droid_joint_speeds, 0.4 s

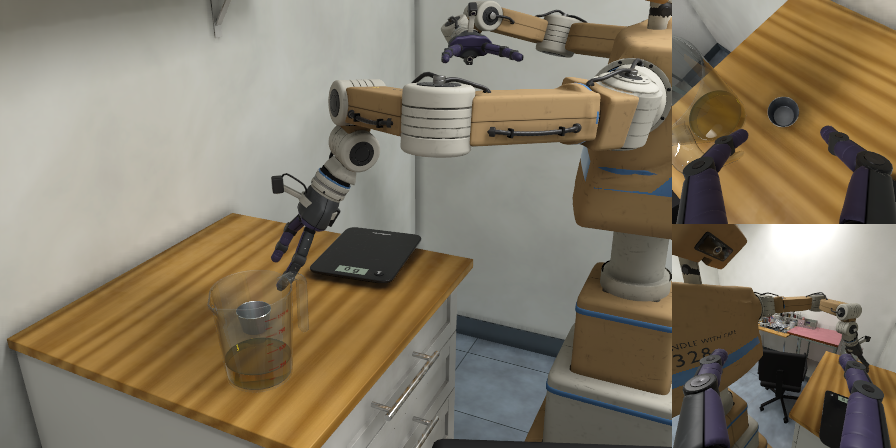R joints 88 34 -70 82 -48 72 149, 350 -58 363, -53 85 -7, 85 53 3, 126, tips 0 -74 146, 0 74 147. L joints 102 56 -104 96 -79 -28 -102, 492 490 107, 43 36 -83, 64 -77 0, 84, tips 0 51 146, 0 -50 147. Torso joints 536. Camera -119 1306 612, 48 -78 -39, -86 -50 -5

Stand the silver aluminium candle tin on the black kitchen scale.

[0.00, 0.00, 0.00, 0.00, 0.00, 0.00, 0.00, 0.00, 0.000, 0.000, 0.000, 0.000, 0.000, 0.000, -0.10, -0.06, -0.10, -0.21, 0.23, 0.01, -0.15, 0.33, 0.000, 0.000, 0.000, 0.000, 0.000, 0.000, 0.001]
